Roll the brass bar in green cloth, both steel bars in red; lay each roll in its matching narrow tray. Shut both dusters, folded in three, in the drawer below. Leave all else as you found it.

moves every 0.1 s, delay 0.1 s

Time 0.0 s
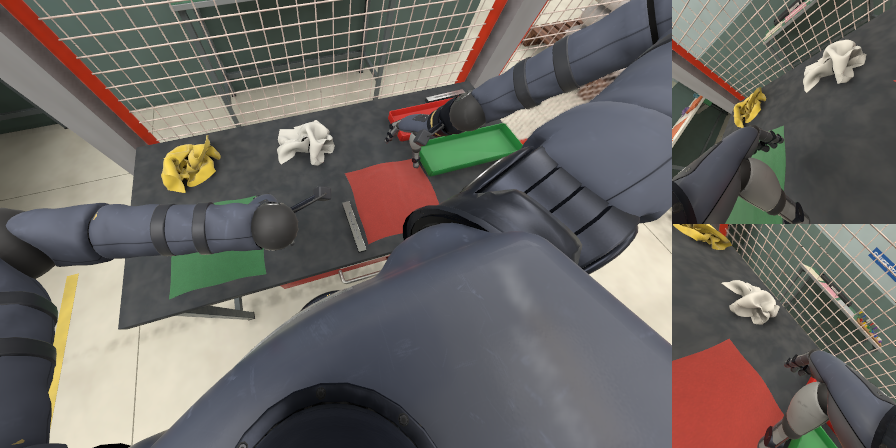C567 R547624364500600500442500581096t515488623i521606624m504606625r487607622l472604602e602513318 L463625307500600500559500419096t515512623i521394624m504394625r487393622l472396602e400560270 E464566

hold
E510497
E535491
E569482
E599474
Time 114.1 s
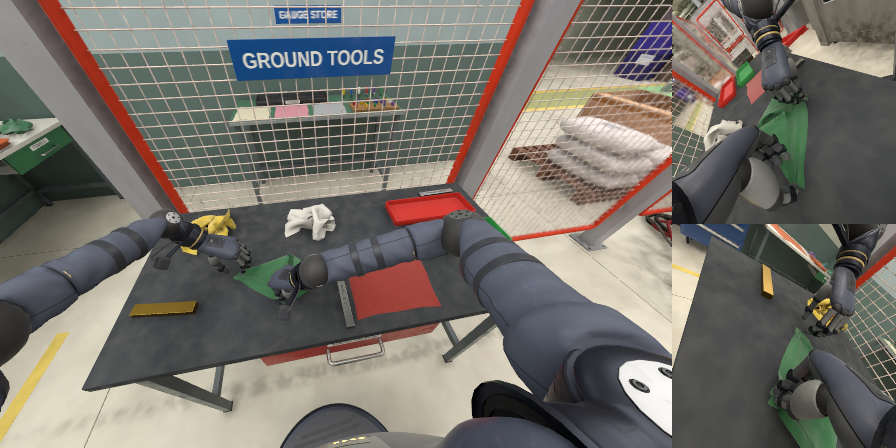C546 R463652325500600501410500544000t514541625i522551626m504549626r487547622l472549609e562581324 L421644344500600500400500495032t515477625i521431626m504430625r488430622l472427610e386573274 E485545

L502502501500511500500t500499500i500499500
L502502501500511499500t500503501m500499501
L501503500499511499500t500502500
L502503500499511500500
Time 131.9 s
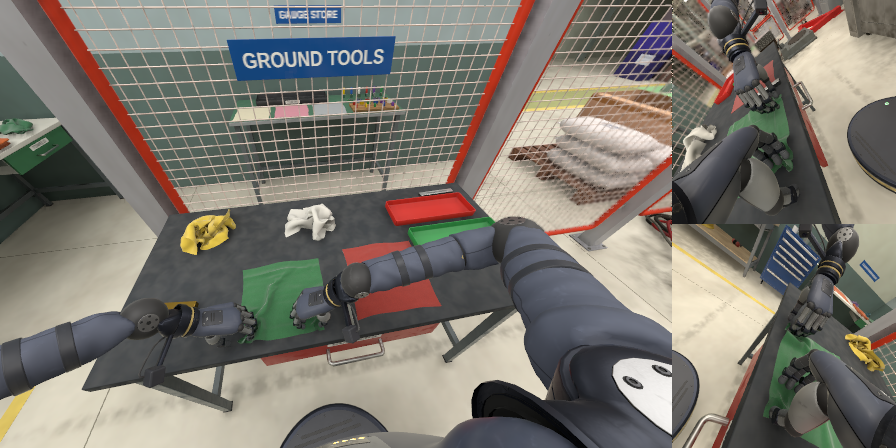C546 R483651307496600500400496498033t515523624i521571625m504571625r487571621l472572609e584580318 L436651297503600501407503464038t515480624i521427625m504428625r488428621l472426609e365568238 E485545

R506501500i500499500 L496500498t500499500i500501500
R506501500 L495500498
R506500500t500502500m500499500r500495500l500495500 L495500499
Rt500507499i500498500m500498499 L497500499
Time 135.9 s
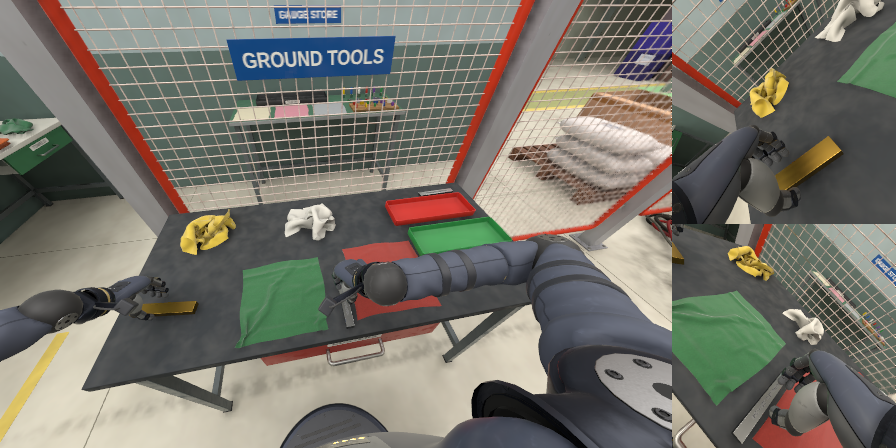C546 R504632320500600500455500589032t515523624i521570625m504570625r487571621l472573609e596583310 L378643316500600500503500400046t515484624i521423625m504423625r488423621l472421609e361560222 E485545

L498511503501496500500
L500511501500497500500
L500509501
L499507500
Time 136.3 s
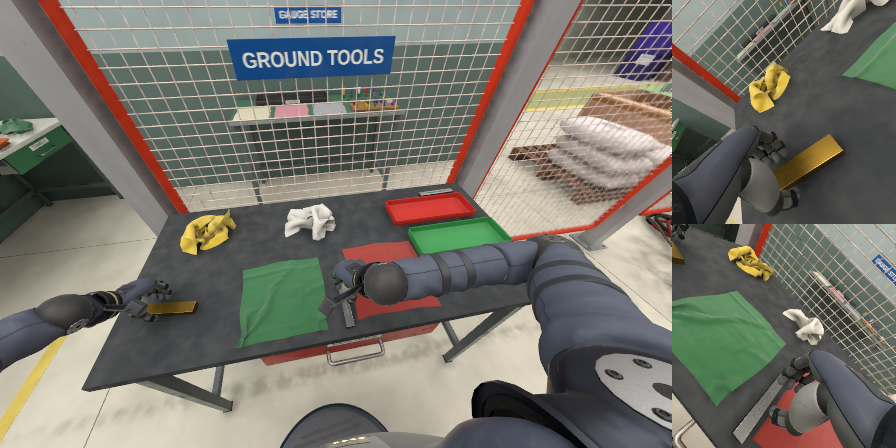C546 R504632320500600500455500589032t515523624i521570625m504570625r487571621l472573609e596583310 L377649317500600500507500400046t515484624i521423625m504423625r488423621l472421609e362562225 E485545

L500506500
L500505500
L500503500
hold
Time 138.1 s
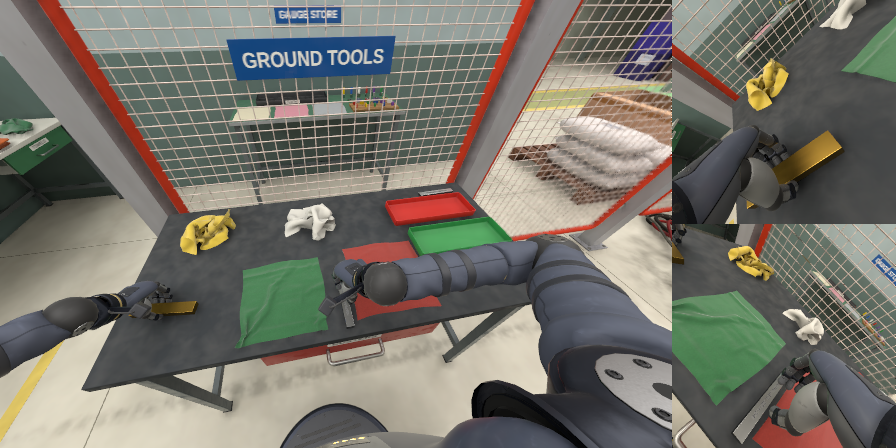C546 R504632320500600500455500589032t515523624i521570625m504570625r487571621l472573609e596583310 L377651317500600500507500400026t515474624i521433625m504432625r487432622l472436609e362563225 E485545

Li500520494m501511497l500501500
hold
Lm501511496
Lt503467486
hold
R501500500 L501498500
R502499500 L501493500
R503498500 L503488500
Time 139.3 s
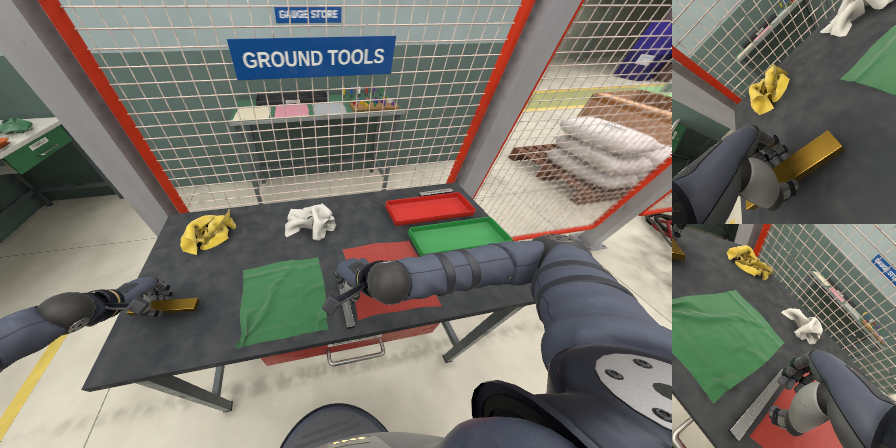C546 R507631320500600500455500589032t515523624i521570625m504570625r487571621l472573609e599582308 L381645317500600500508500400026t516474624i522433626m504433626r488433622l472437609e362562224 E485545

R507499501 L539490504
R508499501 L547492505500499500500
R508499502 L553492506500499500500
R508499502 L554494505500498500500e507510529
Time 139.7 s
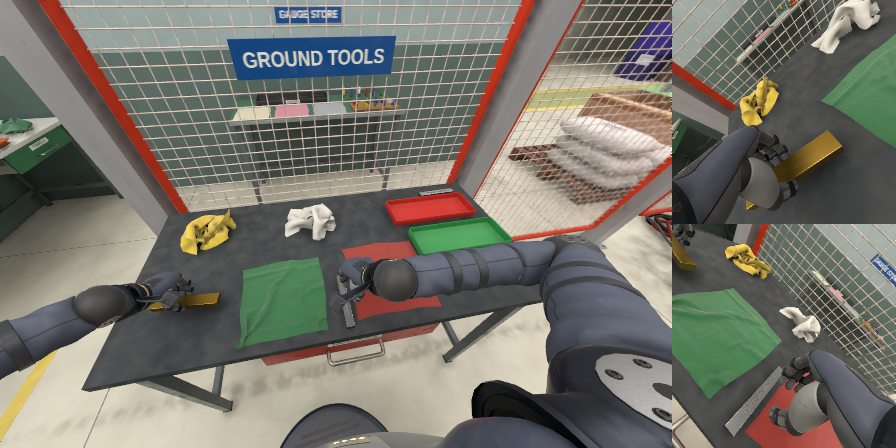C546 R510631321500600500455500589032t515523624i521570625m504570625r487571621l472573609e602580307 L401643320500600500510500401026t516474624i522433626m504433626r488433622l472437609e363566231 E485545

R508499501 L552495505e509511531
R508499501 L549496505500499500500e511513531
R507499501 L547498504500499500500e514514532
R507499501 L547499503500498500500e517516533
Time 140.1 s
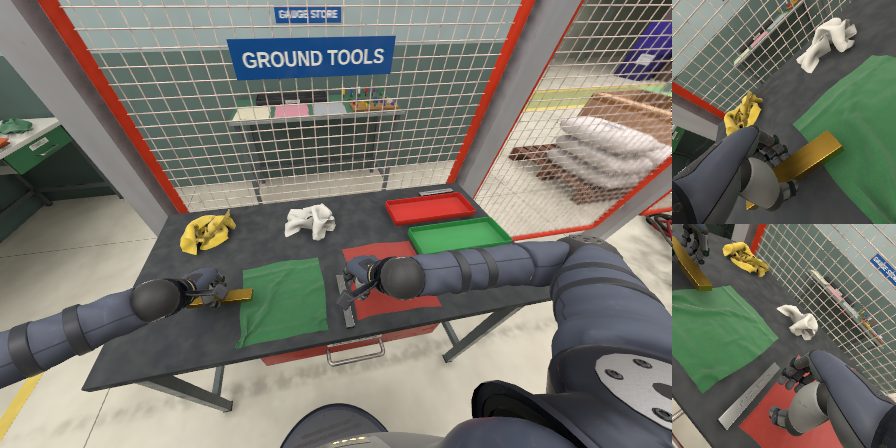C546 R513631322500600500455500589032t515523624i521570625m504570625r487571621l472573609e605578305 L423642322500600500513500401026t516474624i522433626m504433626r488433622l472437609e368572245 E485545

R508499501 L547500503e520515535
R508499501 L547500504500499500500e523515535
R507499502 L545500504500498500500e525516533
R507499502 L541501504e525515529
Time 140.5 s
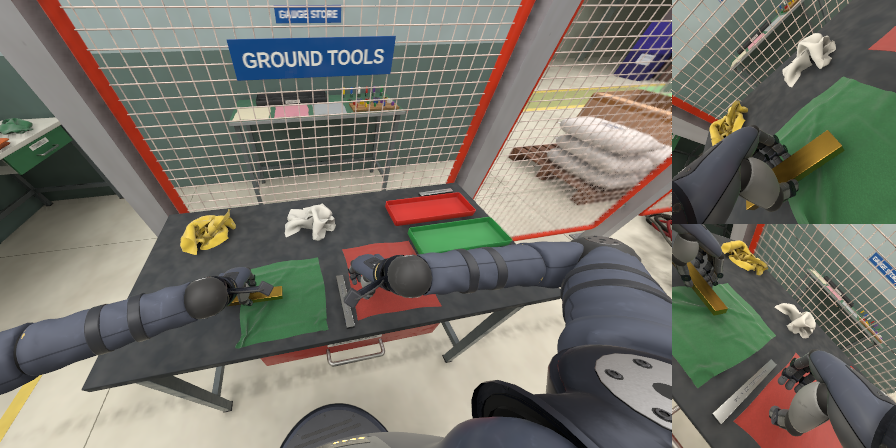C546 R515631323500600500455500589032t515523624i521570625m504570625r487571621l472573609e608577303 L441643324499600500515500401026t516474624i522433626m504433626r488433622l472437609e375577257 E485545

R506499501 L535502503500498499500e524513524
R505498501 L528502503t501467487i498520493m500510496e522511519
R505498500 L522503502501499500500e518508515
R504498500 L516504501
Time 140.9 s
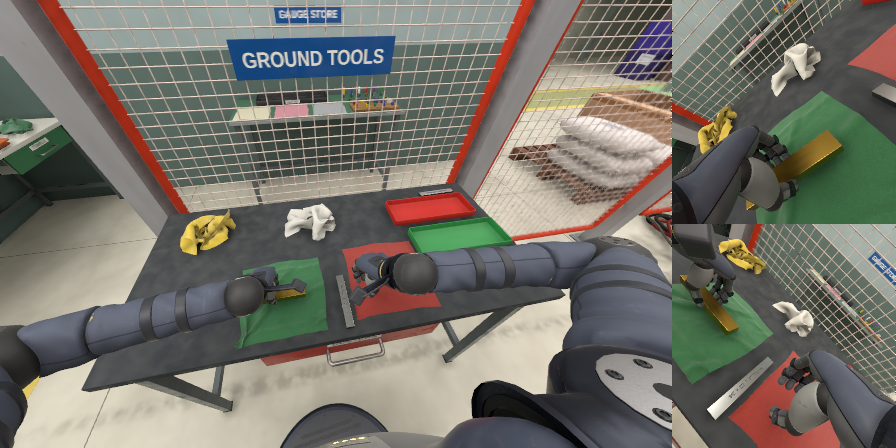C546 R518630324500600500455500589032t515523624i521570625m504570625r487571621l472573609e611574301 L457646326500600500518500402026t516474624i521433626m504433626r488433621l472437609e387584269 E485545

R503499501 L511505500500499500500
L506506500
L502505500
R500499499 L501504499
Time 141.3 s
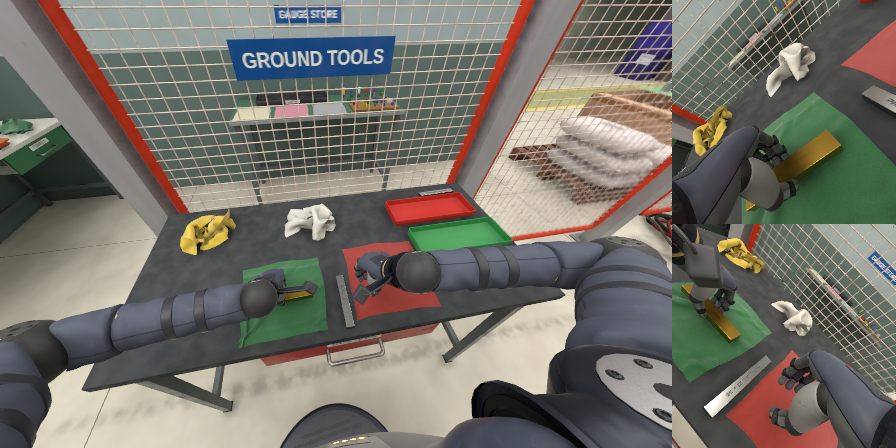C546 R519630324500600500455500589032t515523624i521570625m504570625r487571621l472573609e611574300 L460650326500600500519500402026t516474624i521433626m504433625r488433621l472437609e390587271 E485545

L500502499
L500500499
L500499500t500467487
hold
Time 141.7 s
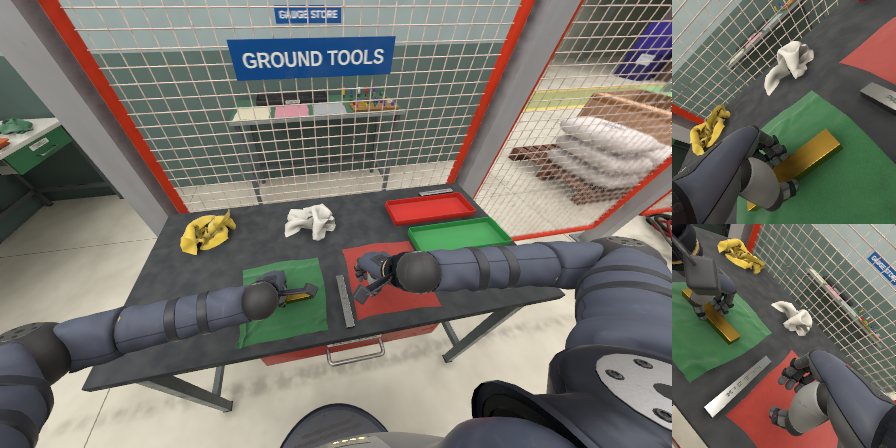C546 R519630324500600500455500589032t515523624i521570625m504570625r487571621l472573609e611574300 L460651326500600500519500402026t516474624i521433626m504433625r488433621l472437609e391588270 E485545

hold
L500501499t499475491i500516495m500507497r500504499
Lt500491498i500505499m500503499r500501500
Lt500501500i500499500m500499500r500499500l500499500
Lt500502500i500498500m500498500r500498500l500497500
Lt500503500i500497500m500496500r500496500l500496500
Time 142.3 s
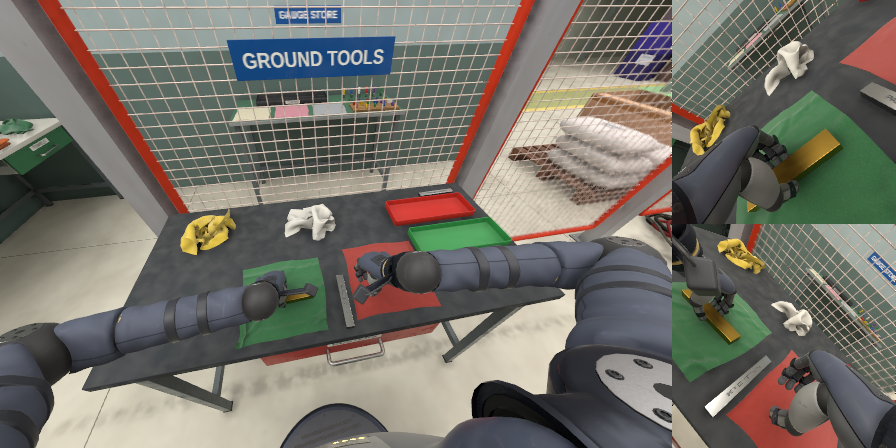C546 R519630324500600500455500589032t515523624i521570625m504570625r487571621l472573609e611574300 L460651326500600501519501402028t516475624i521432626m504432625r488433622l472437609e391588271 E485545

Lt500503500i500496500m500495500r500495500l500495500
Lt499505500i500495500r500495500l500490500
Lt499503500i500497500
Lt499501500
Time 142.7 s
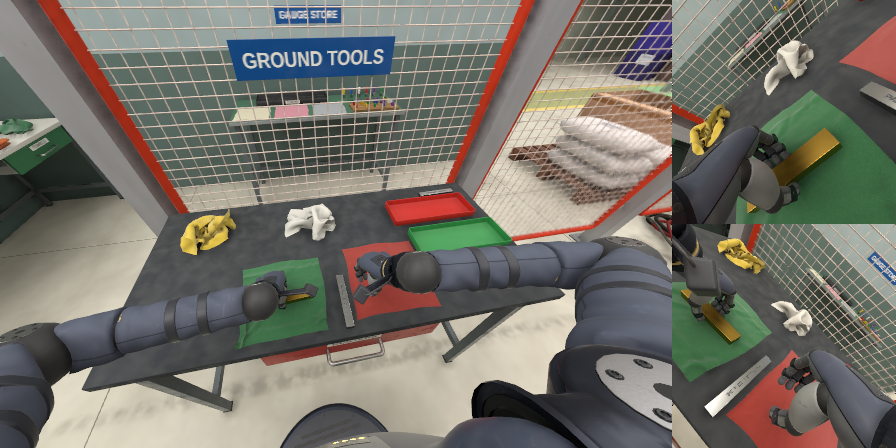C546 R519630324500600500455500589032t515523624i521570625m504570625r487571621l472573609e611574300 L460651326500600500519500402037t516479624i521428626m504428625r488428622l472430609e391588270 E485545

hold
hold
hold
R498502499r500499500 L500491500t500496500i500503500m500501500r500507500l501507500
R495504497 L499483500t501487498i500508498m500503499
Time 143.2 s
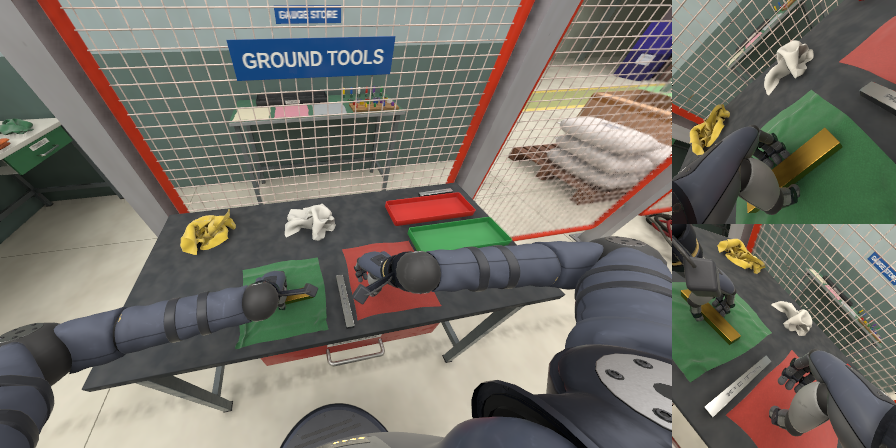C546 R519630324500600500455500589032t515523624i521570625m504570625r487571621l472573609e611574300 L460650326500600500519500402038t515480624i521427626m504427625r488427622l472425609e390588271 E485545

R491506494 L498482499500501500500t500495499i500504499m500502499
R487508493500501500500 L498486495500502500500t501487497i500508498m500505499r500503500l500503500e494490500
R481510491 L492492489500503500500t499504501i500498501m500501501r500497500l500497500
R475511488501501500500 L485498482500505500500
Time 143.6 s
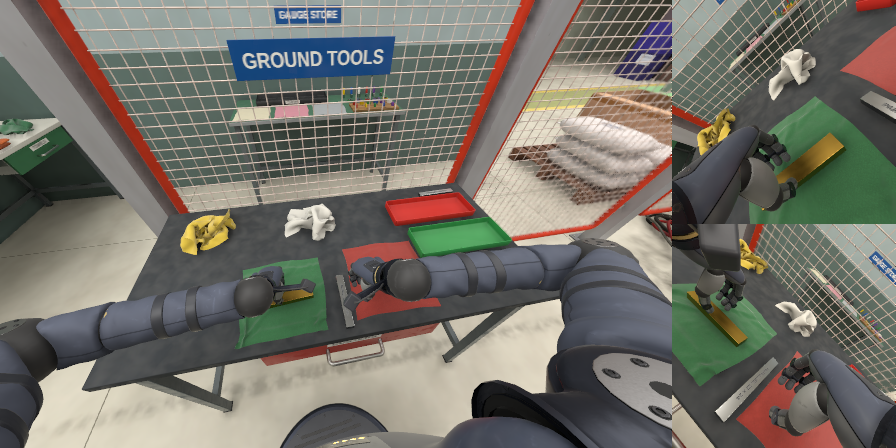C546 R513634321500600500456500590032t515523624i521570625m504570625r488570621l472573609e605580304 L458644324500600501516501401021t516469622i521434624m504431625r488433622l473431609e387584269 E485545

R469512486 L479501474500507500500
R466513485501502500500e461525515 L475501470501507500500
R467513485e461523513 L475500470501506500500
R470513488 L478501472500506500500t500501500
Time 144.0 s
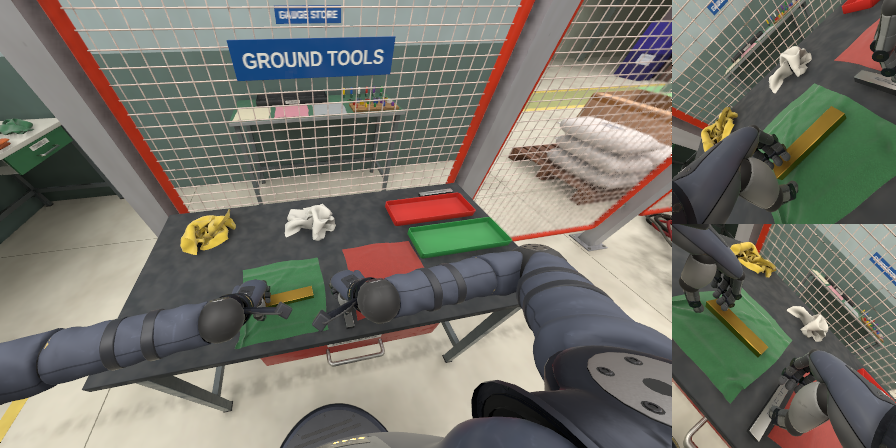C546 R499639315499600501458498591032t515523624i521570625m504570625r488570621l472573609e589591310 L448644311500600502506502400030t515475624i521430625m504430626r488430622l473428609e376580256 E485545

R477514491500501500500 L484503478500505500500
R482513493 L490504484500504500500
R485513495500501500500 L493507488500503500500
R488513496 L494510490500502500500
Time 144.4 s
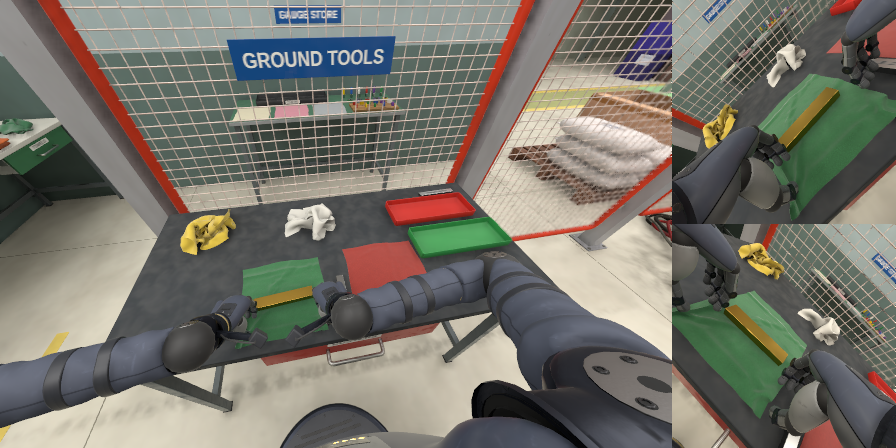C546 R490645311500600501459499591032t515523624i521570625m504570625r488570621l472573609e578598310 L442646303500600502500502400031t515476624i521430625m504430626r488430622l473428609e370578246 E485545

R491511497500501500500 L495510493e497498494
R494509498 L498508496500501500500
L499504499
L500502499
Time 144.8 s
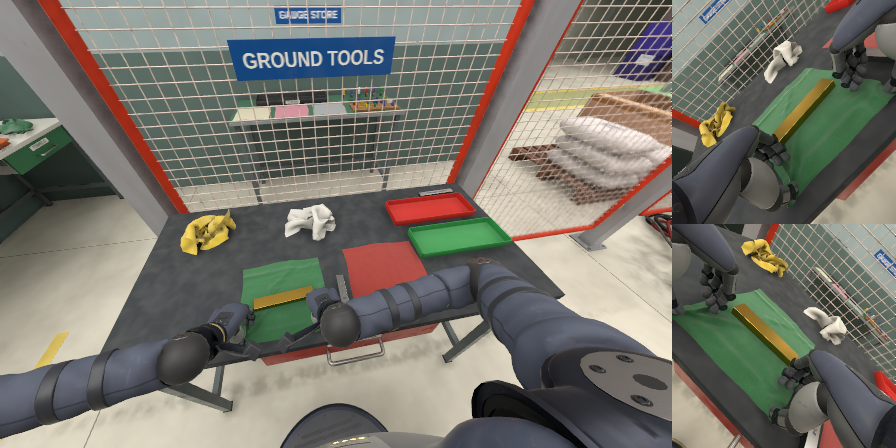C546 R487649310500600501460499592032t515523624i521570625m504570625r488570621l472573609e575601310 L441649301500600502498502400031t515476624i521430625m504430626r488430622l473428609e369578244 E485545

hold
hold
R500503500 L500502500
R500506500 L500505500
R500507500 L500507500
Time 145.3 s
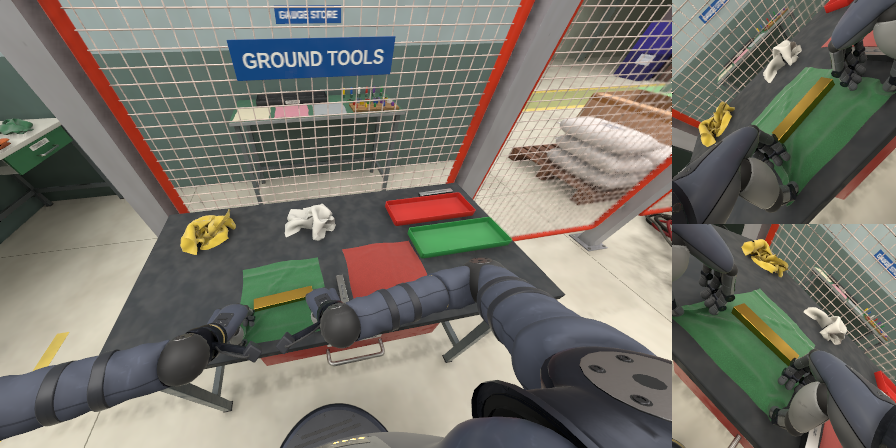C546 R487650311500600501460499592032t515523624i521570625m504570625r488570621l472573609e575601309 L441650301500600502498502400031t515476624i521430625m504430626r488430622l473428609e370579244 E485545

R500506500 L500506500
L500503500
L500502500
hold
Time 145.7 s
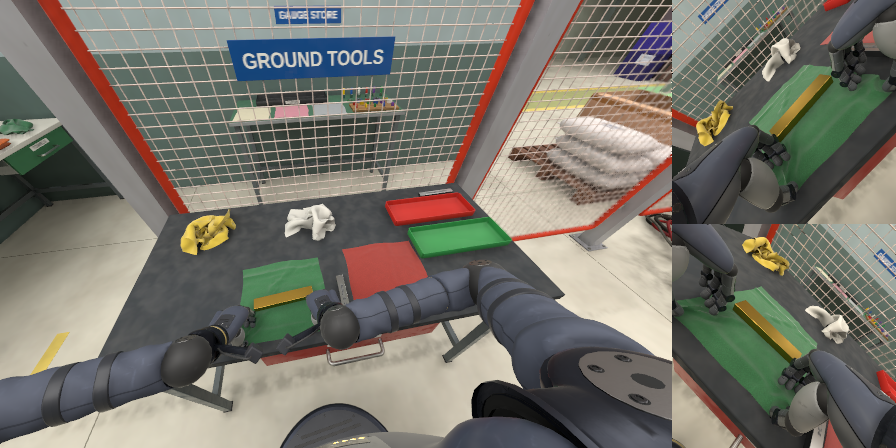C546 R487652311500600501460499592031t515523624i521570625m504570625r488570621l472573609e575602309 L441652301500600502498502400031t514476624i521430625m504430626r488430622l473428609e370580244 E485545

Rt501501500
Rt501504500i500496500m500495500r500497500l500496500 Lt501497501i500505500m500505500r500504500l500504500
R500502502t500505500i500495500r500496500 L500502502t501496501m500506500r500505500l500505500
R499502504m500495500r500496500l500495500 L500502504i500506500m500506500r500505500
R498502505t500504500i500495500m500494500r500496500l500495500e499498503 L499502505t501493500i500506500m500506500r500505500l500505500
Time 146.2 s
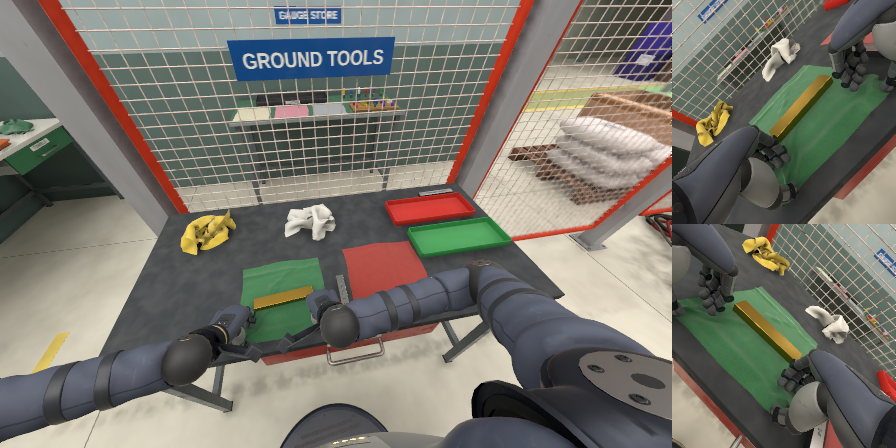C546 R486652312500600501460499592024t515527624i521565625m504566626r488567621l472569610e575602310 L441651302500600502498502400024t514474625i521435626m504435626r488434622l473432609e370580245 E485545

R498502505t500504500i500495500m500494500r500496500l500494500e499498503 L499503505t501493500i500506500m500506500r500505500l500505500
Rt501504500i500495500m500494500r500496500l500494500e500499501 L500503504t500493500i500506500m500506500r500505500l500505500
R499502503t500504500i500495500m500494500r500496500l500494500 L500503503t500493500i500506500m500506500r500505500l500505500
Rt500504500i500495500m500494500r500496500l501494500 L499503503t501493499i500506499m500506499r500505500l500505500
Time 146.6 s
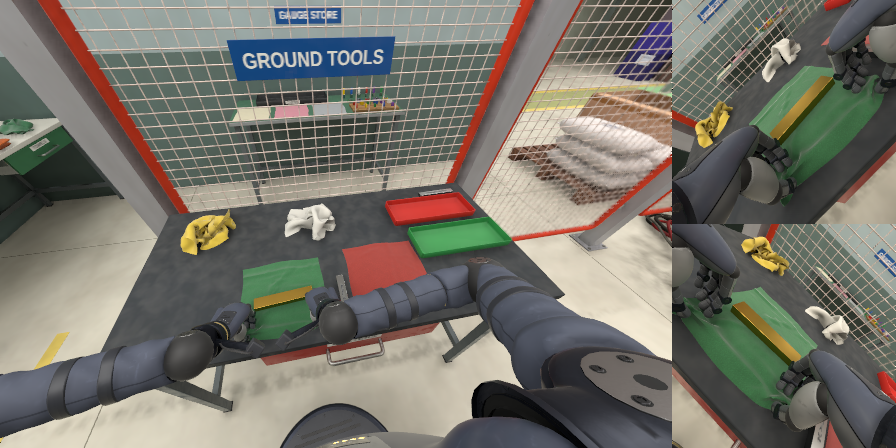C546 R486652313500600501460499592014t515531624i521560625m504559626r488562621l472562610e575601310 L441651303500600502498502400011t514468625i521442626m504442626r488440622l472438609e370580245 E485545

R500502503t500504500i500495500m500494500r500496500l501494500 L499503503t501492499i500506499m500506499r500505500l500505500
Rt500505500i500495500m500494500r500496500l500494500 L499503503t501492499i500506499m500506499r500505500l500505500
R500502502t500505500i500494500m500494500r500496500l500494500 L499502503i500504500m500505500r500505500l500505500
Rt500505500i500494500m500494500r500496500l500494500 Lt500495500i500504500m500505500r500505500l500505500
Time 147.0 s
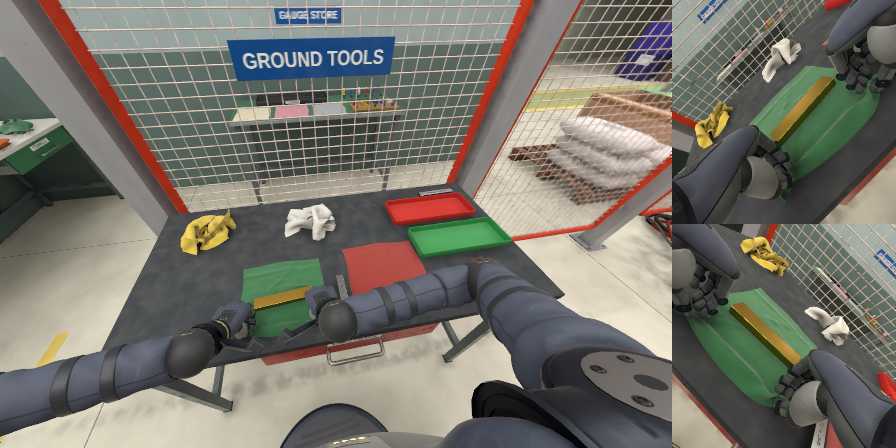C546 R486651313500600501460499592004t515535624i521555626m504553626r488558621l472555610e575601310 L441652304500600502498502400000t515462625i521448625m504449625r488445622l472444609e370580246 E485545

R500503501t500505500i500494499m500494499r500496500l500494499 Lt500494500i500505499m500504500r500505500l500505500
R500503500500500500500t500505500i500495498r500496500 Lt500493500i500505499r500505500l500505500
Rt500507499m500499499r500495500 Lt501490496i499505498m501503498
Rt501510497i500494498m500496498r500493500 Lt503476490i498513495m501508496
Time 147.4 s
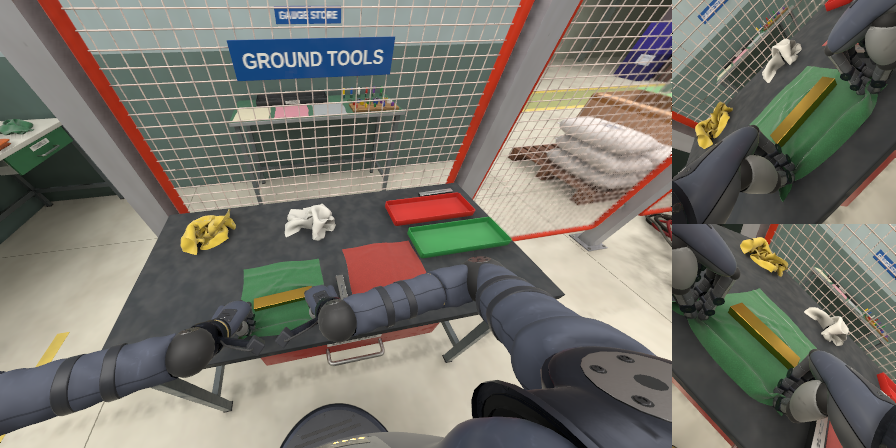C546 R485651314499600502460498592000t514537625i521551626m504549626r487553621l472549609e574601310 L441651304500600502498502400000t514461626i522449626m503451626r488451622l472450609e370580246 E485545

Rt503523491i499487495m501492496 L499503501t505464481i497520491m502511494
Rt505534483i498480491m501489494 Lt505461480i498521490m501512494
Rt505536481i497479490m501488494
hold
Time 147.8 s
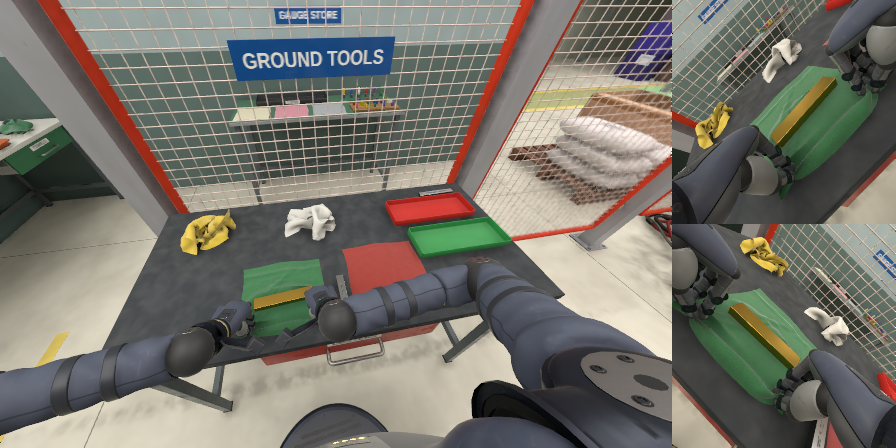C546 R485652314499600502460498592000t514539625i522550626m504549626r487547621l472549609e575601310 L441651305500600502498502400000t515460625i522450626m508451626r488453622l472451609e370580246 E485545

hold
hold
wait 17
R500498501499500500500 L499499500498500500500
R500493502498500499500 L499494501497500500500
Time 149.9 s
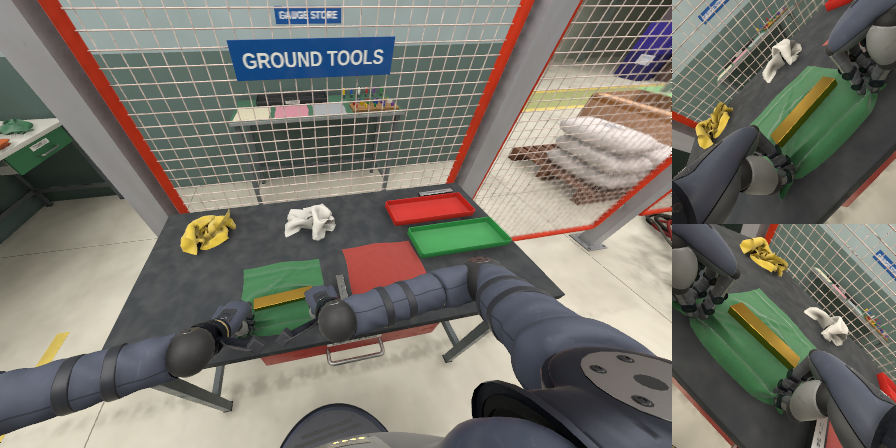C546 R485651314500600502460498592000t515540625i521551626m506550626r487547621l472549609e575600310 L441651304500600502498502400000t516460625i521449626m508451626r488453622l472451609e370579246 E485545

R499488504497500499500 L499490503497500500500
R499486505496500499500 L499488504497500500500
R499486506496500498500 L499487505496500500500
R499486508496500498500 L499488506496500500500
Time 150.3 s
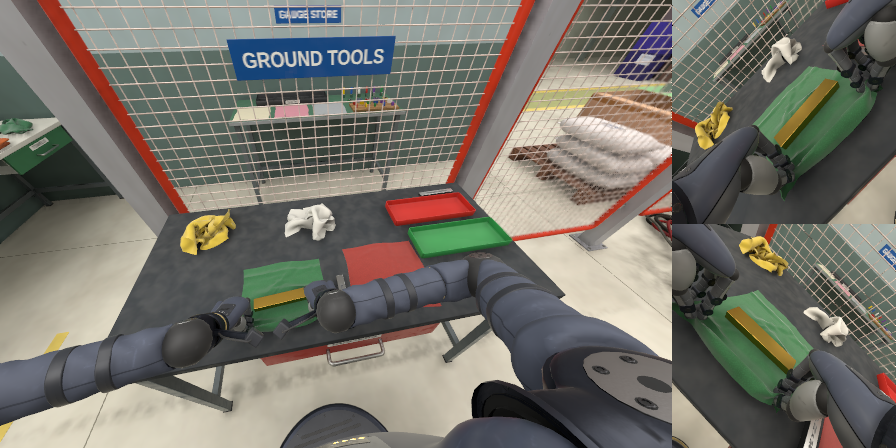C546 R485646315501600497460503592000t515540625i521551626m506550626r487547621l472549609e574597313 L441647305500600497498497400000t516460625i521449626m508451626r488453622l472451609e370576248 E485545

R498487511496500498500e497489509 L499489508496500500500
R498489513496500498500e497488509 L498490511496500500500
R497491513496500499500 L498492512495500500500
R497493513496500499500 L498494512495500500500
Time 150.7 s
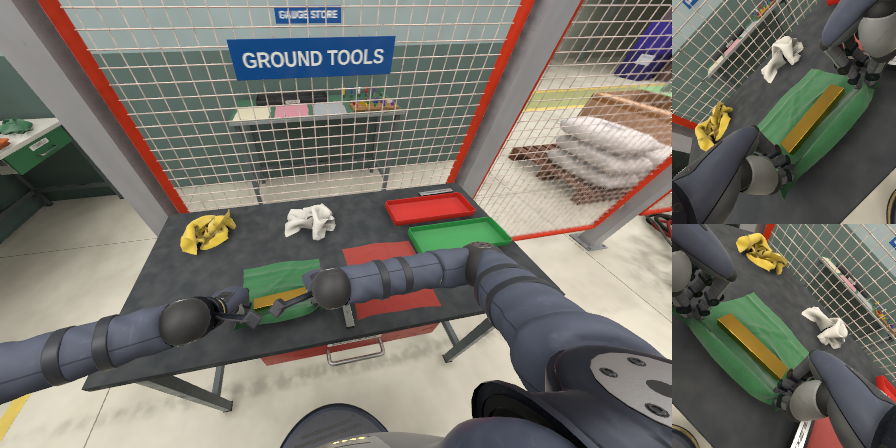C546 R485641319504600491460509591000t515540625i521551626m506550626r487547621l472549609e573594315 L440643308500600491498491400000t516460625i521449626m508451626r488453622l472451609e370573250 E485545

R497495515496500498500 L497496513495500500500e503490512
R497497515496500498500 L497497513495500500500
R497498516495500498500 L497498514495500500500
R497499516495500498500 L497499514495500500500
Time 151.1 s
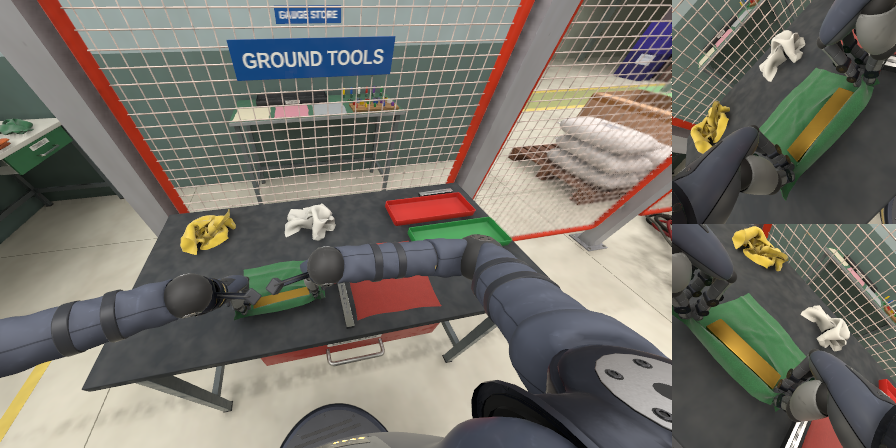C546 R483639326507598484461517590000t515540625i521551626m506550626r487547621l472549609e571590318 L439640315500598482498482402000t516460625i521449626m508450626r488453622l472451609e372569256 E485545

R497502516495500498500 L498501514495500500500
R497504516495500498500 L497503514494500500500
R497506515495500498500 L497505513494500500500
R498508514495500498500 L498507512495500501500
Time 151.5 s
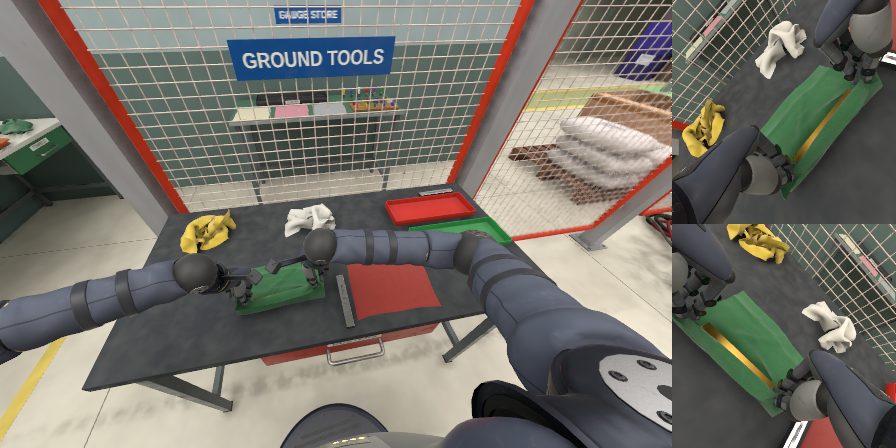C546 R482640333510597476461526588000t515540625i521551626m506550626r487547621l472549609e567589319 L437641321500596474498474404000t516460625i521449626m508450627r488453622l472451609e375569262 E485545

R498510511496500498500 L498509510496500501500
R498511509497500498500 L498509508496500500500
R500511506498500499500 L499508505497500500500
R500510504498500499500 L499507503498500500500
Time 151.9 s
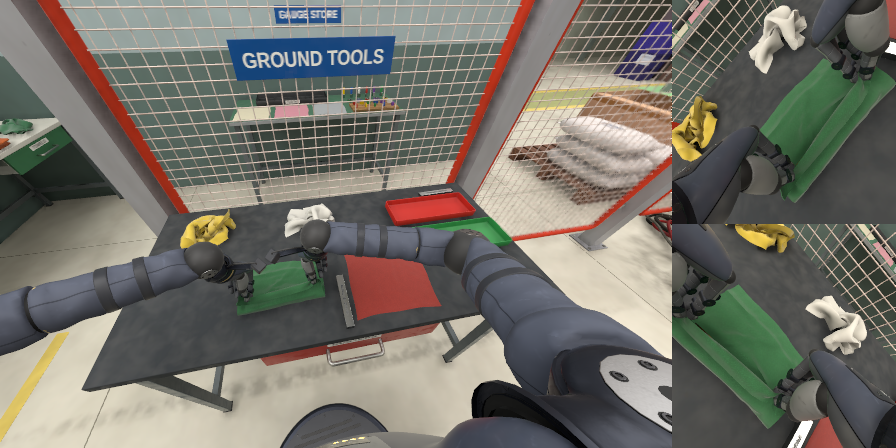C546 R481644337513595470462532587000t515540625i521551626m506550626r487547621l472549609e565590320 L437644324499595468498468405000t516460625i521448626m508450627r488453622l472451609e377569265 E485545

hold
R500501500 L499501501
hold
L500500500
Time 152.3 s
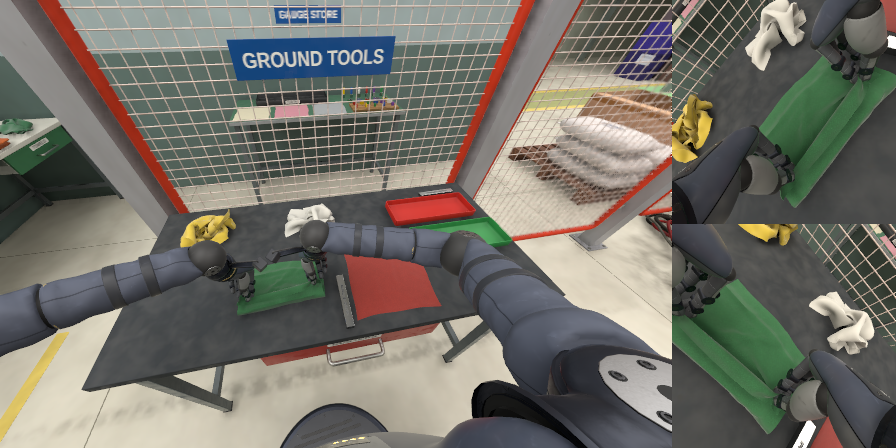C546 R481646338514594469463534586000t515540625i521551626m506550626r487547621l472549609e564591319 L436646325499594466498466406000t516460625i521448626m508450627r488453622l472451609e378570266 E485545

hold
hold
hold
hold
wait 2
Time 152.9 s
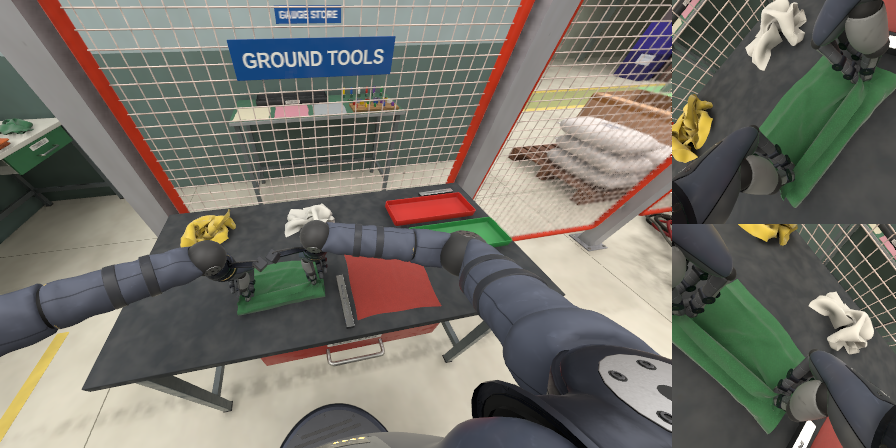C546 R481646338514594469463534586000t515540625i521551626m506550626r487547621l472549609e564591319 L436646325499594466498466406000t516460625i521448626m508450627r488453622l472451609e378570266 E485545

hold
hold
hold
hold
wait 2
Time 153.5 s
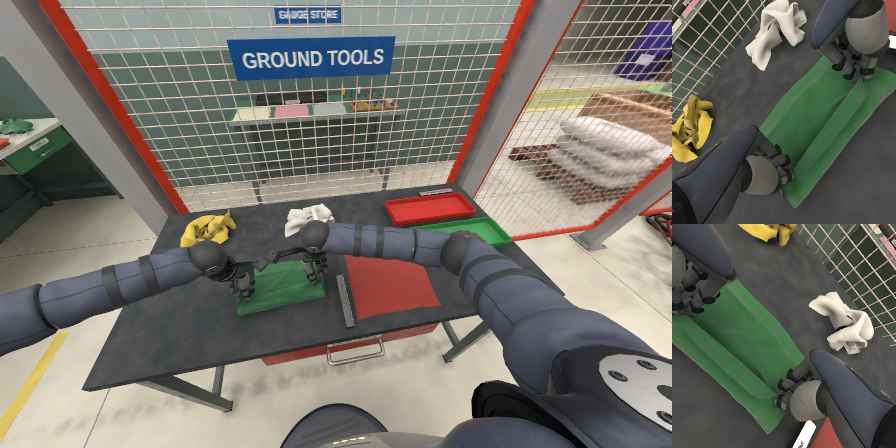C546 R481646338514594469463534586000t515540625i521551626m506550626r487547621l472549609e564591319 L436646325499594466498466406000t516460625i521448626m508450627r488453622l472451609e378570266 E485545

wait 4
R500500502t504532483i498480491m499489494r500502500l500502501 L500500501t504466482i498520491m497511494r500499500l500499500
R499499504501500500500t502516492i499493496m499500497r499508501l499507501 L500499503501500500500t501482492i499505498m496500497r499492500l499492501
R499499505t501495498i500510500m498513499r499516501l499518501 L499499505t500505498i500491499m497489499r500485500l499483501
R499499504501500501500t500486500i500516500m499518499r500518500l500520500 L499499505501500500500t499515499i500485500m499486499r500482501l501485500
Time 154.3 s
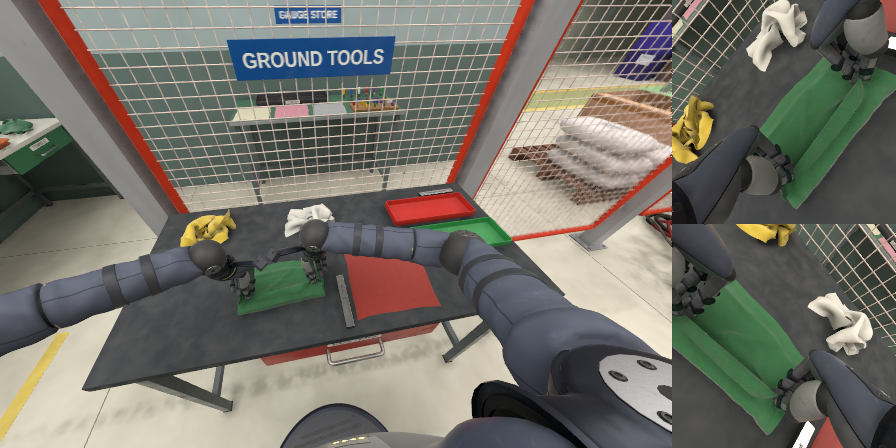C546 R481646339514594469463533587000t514540623i521553626m505552625r487554622l471556610e564590320 L436646326499594467498467406000t515459624i521446626m505447625r487446622l471444610e379570266 E485545

R499499504t501483501i500517500m499517500r501513500l501514500 L499499504t500518500i500483500m499487499r501489500l501487499
R499499503t500487502r501508500l501507499 L500499504501500500500t500514501i500489500m499489500r500492500
R499499503501500500500t500496501i500504500m500503501l501502499 L500499504t500505500i500497499m499494500l500495500
R498499504r500502500e499496502 L499499504501500500500t500500501
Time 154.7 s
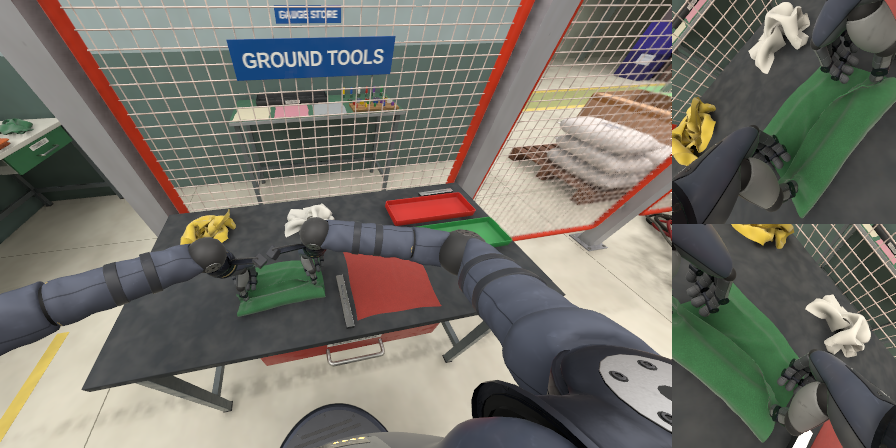C546 R480646341513595470462532587029t515525624i521569626m504569625r488567622l472570609e564590320 L436646328499595468498468405028t515475624i521431626m504433625r488434622l472431609e379570266 E485545

R498499504501500501500i500499500 L499499504t500499500i500501500
R499499503m500499500 L500499504501500500500
R500499502
L500499501
